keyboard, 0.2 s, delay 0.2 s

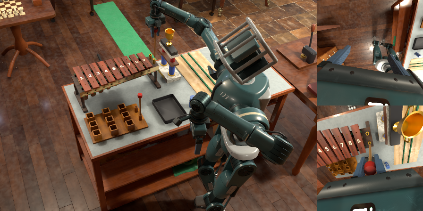R 6 1190 1773, 0 100 0, 89 0 45, 26. L 168 1069 866, 0 100 0, -8 0 100, 110. Base. Camera 1577, 2 71 70, 100 -2 0

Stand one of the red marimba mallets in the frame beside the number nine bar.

R> a1 f3 w1 x26
